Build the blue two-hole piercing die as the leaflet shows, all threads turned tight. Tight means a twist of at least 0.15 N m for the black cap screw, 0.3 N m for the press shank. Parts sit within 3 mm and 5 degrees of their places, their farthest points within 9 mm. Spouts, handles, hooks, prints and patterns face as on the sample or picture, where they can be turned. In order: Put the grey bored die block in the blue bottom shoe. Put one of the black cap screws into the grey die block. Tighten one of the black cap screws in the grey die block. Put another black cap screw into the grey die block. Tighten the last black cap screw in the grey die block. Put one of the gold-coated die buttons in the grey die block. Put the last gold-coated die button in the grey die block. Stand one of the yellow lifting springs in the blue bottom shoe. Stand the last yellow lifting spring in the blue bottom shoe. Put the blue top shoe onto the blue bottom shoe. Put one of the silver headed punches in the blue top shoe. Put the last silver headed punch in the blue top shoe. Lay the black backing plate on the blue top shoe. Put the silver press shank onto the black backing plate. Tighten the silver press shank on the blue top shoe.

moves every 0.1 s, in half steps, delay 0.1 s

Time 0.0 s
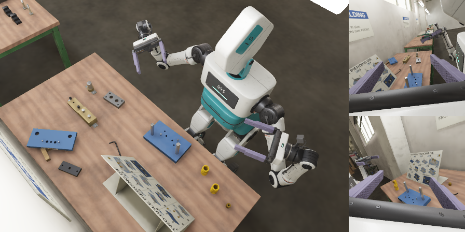C557 R488743469521507402411542484128e504807542 L580733378410507543543505590128e645803357

hold
R500496500 L500496500
R500484500e500484500 L500484500e500484500
R500470500e502468498 L500470500e500470502
R500458500e500458500 L500458500e500458500
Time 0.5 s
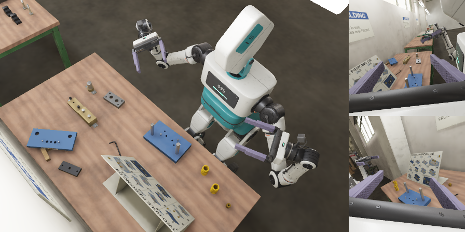C557 R488741469521507402411542484128e504805542 L580730378410507543543505590128e646801357

R500448500e493452503 L500448500e503450492
R500452500e495454503 L500452500e503452494
R500458500e500458502 L500458500e500458498
R500460500e500460500 L500460500e500462500
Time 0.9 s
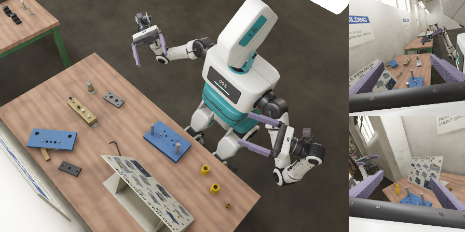C557 R488730469521507403411542484128e503795543 L580720378410507543543505590128e646790356

R500462500e500462498 L500462500e500462502
R500462500e502462498 L500462500e500462502
R500460500e502460500 L500460500e498460502
R500460500e500460500 L500460500e498460500
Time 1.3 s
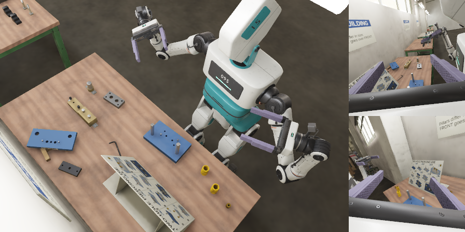C557 R488721469521507402411542484128e503786543 L580711378410507543543505590128e646782356

R500466500e502464498 L500466500e497466504
R500478500e509474495 L500476500e496476510
hold
R500498500
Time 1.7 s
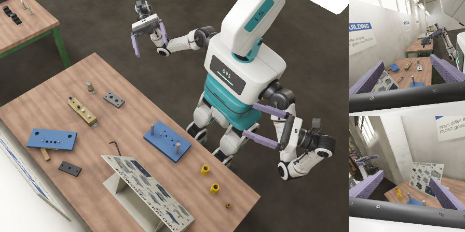C557 R488715469521507402411542484128e504779542 L580704378410507543543505590128e645774357

hold
hold
hold
L502494500496498499500
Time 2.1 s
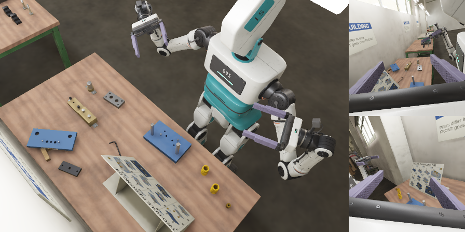C557 R488715469521507402411542484128e504779542 L580704378410507543543505590128e645774357

R500500500 L506486501490496500500
L510476504482492499500
L511470506476490498500
L511474506480492499500
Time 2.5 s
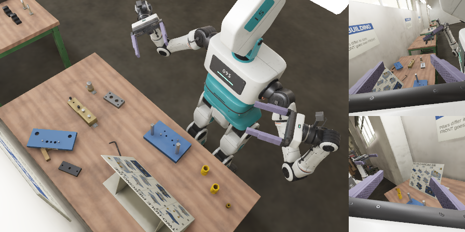C557 R488715469521507402411542484128e504779542 L581701378408512538539514591128e648769354

L508484503488494500500
L504492501494498501500
hold
hold
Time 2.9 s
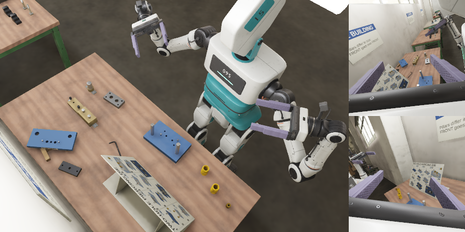C557 R488715469521507402411542484128e504779542 L583698379407515533536522591128e651762351

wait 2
R501500496
R499500492
R498498486502498500500
R499498482504496501500
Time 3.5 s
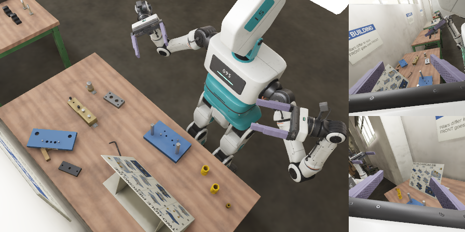C557 R488715468521507402411542484128e504779542 L583698379407515533536522591128e651762351

R498498475504496501500
R497500469504496501500e483488491
R498500465506498499500e481486491
R499502461506498499500e479482492
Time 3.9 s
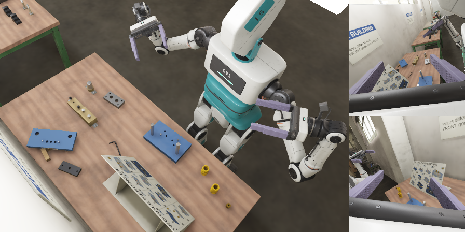C557 R488715463524511404411542482128e501776542 L583698379407515533536522591128e651762351

R500504455508496501500
R498506451510496502500
R499510449510498502500
R497514447512498502500
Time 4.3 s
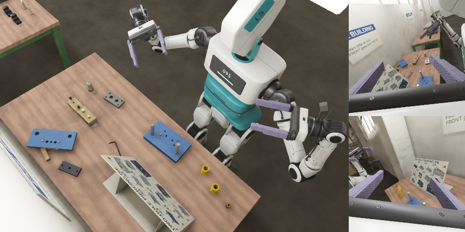C557 R487716453527517405412543483128e496771540 L583698379407515533536522591128e651762351

R497518447514498502500
R495524446513500504500e478468496
R493530446513502504500e482466501
R491536448515504505500e482464501
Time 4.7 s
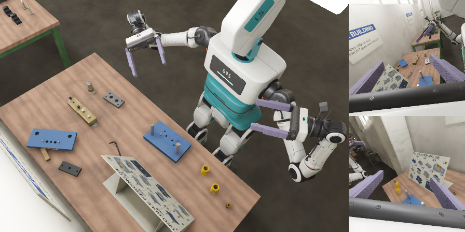C557 R487720441528527408411543486128e491764539 L583698379407515533536522591128e651762351

R486542451517506505500e482462501
R481548454519506505500e483460505
R479554460519508507500e485458506
R473560467519510509500e488460508
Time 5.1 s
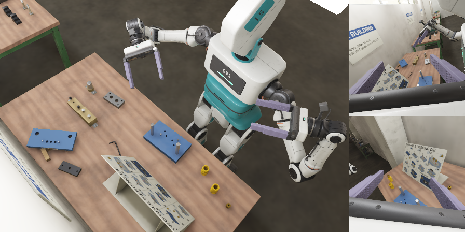C557 R484729430524540412409541494128e486755539 L583698379407515533536522591128e651762351

R466564476519510509500e492460513
R460568485519512507500e493458515
R455570492519514509500e497460518
R451572502519514509500e499462518
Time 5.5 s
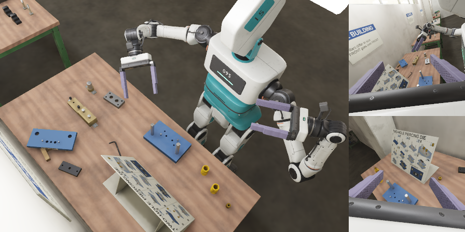C557 R477743424515554417407535507128e484746542 L583698379407515533536522591128e651762351

R447574511519516509500e501462518
R444574521519516509500e503466519
R440572530519516509500e505470519
R441570538517516509500e507472519
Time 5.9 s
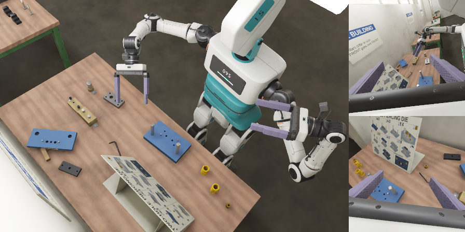C557 R465759426501566425406527522128e484738545 L583698379407515533536522591128e651762351

R442568543515516509500e510476524
R443566549515516509500e510478522
R446562556515514509500e512478524
R449560558515514509500e511482520
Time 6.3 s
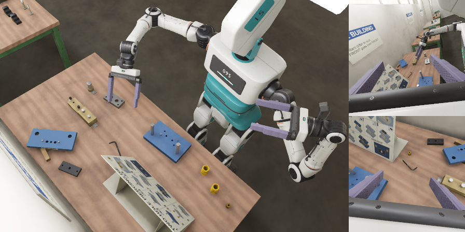C557 R452774436488574434408517535128e486733550 L583698379407515533536522591128e651762351

R455556559513514506500e511484520
R460552558511514504500e511488518
R464548559511512504500e511492518
R470546558510510504500e513494520
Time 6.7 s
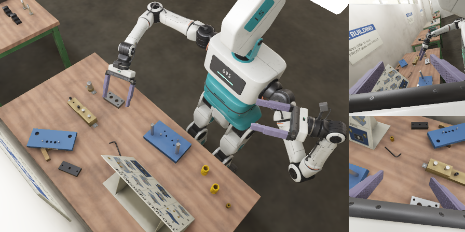C557 R442787449478579443412509546128e489729555 L583698379407515533536522591128e651762351

R473540552508510503500e509494516
R477538549508508503500e507494515
R482532544508508503500e510496512
R485528540506506503500e506500511
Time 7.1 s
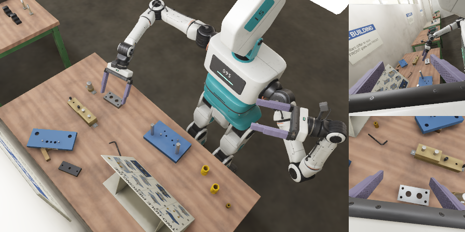C557 R436796460473582450415504553128e492728558 L583698379407515533536522591128e651762351

R490524535506506501500e507500509
R491518527e503500507
R495514519502502500500e503498505
R496510513502502500500
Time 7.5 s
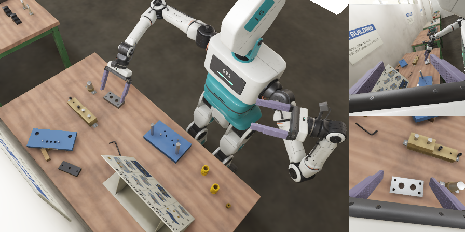C557 R434801467470584454417501556128e493728560 L583698379407515533536522591128e651762351

hold
hold
hold
R504516503
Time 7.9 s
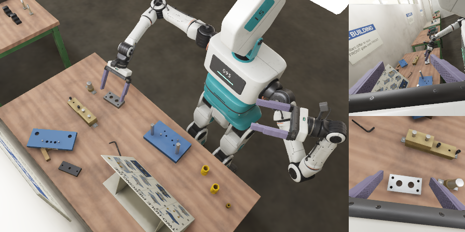C557 R433803470469584455418500557128e494728561 L583698379407515533536522591128e651762351

R505534505
R503550505
R501556504
R502548502
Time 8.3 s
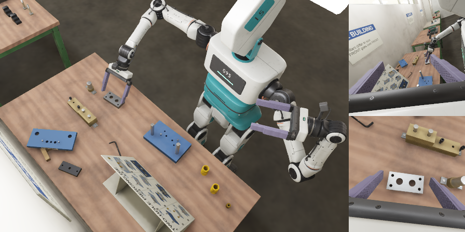C557 R434809471469584455418500557128e493729560 L583698379407515533536522591128e651762351

R502534500
R500518500
hold
hold
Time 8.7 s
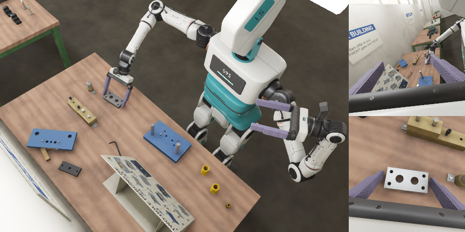C557 R434817471469584455418500557128e492730558 L583698379407515533536522591128e651762351

hold
R500498500500500500460
R500498500500500500460
R500500500500500500460
hold
R500500500500500500460
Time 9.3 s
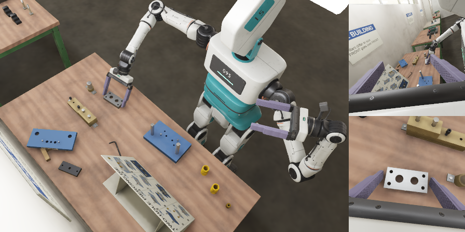C557 R434817471469584455418500557120e492730558 L583698379407515533536522591128e651762351

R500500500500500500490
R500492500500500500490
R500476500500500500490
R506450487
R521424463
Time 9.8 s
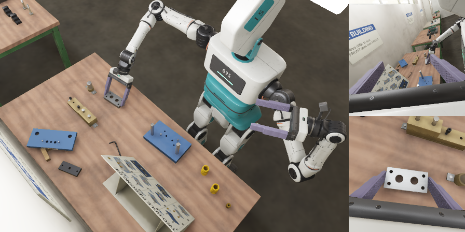C557 R434816471470585456418500557112e492730559 L582698379407515533536522591128e651762351

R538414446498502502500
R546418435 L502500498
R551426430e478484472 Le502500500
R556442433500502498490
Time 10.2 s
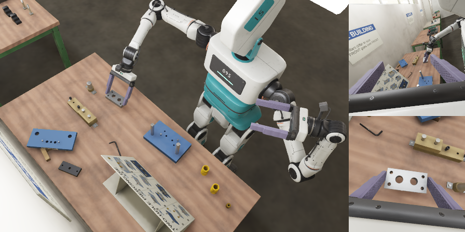C557 R439802463469584456419500558112e492728558 L583698379407515533536522591128e651762351

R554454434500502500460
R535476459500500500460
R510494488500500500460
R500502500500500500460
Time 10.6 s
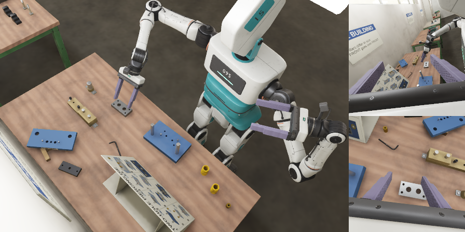C557 R451789448468584456419500559070e487725551 L583698379407515533536522591128e651762351

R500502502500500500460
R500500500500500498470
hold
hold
